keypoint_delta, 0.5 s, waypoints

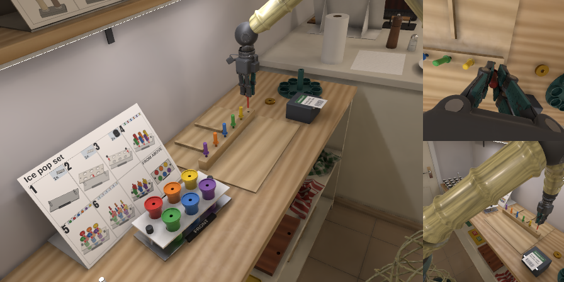R 96 608 1202, 0 100 0, 66 0 76, 11. Base. Camera 1616, -5 58 82, 100 8 0

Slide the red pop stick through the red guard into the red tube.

R452419418509499509495499492 B500500500
